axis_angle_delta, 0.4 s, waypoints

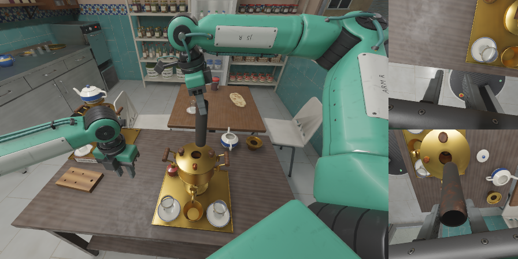R 495 -258 1171, -10 -22 -97, 90 -43 0, 40. L 500 22 991, 0 1 -100, -58 -82 -1, 33. Base. Head -27 40. Camera 131 -40 1434, 68 -35 -65, -46 -89 0

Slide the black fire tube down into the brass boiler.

right position: -0.7 2.2 -2.9; rotation: 0.01 0.03 1.00 2.0; gripper: 2.7
left position: 0.1 0.0 0.0
base: 0.0 0.0 0.0
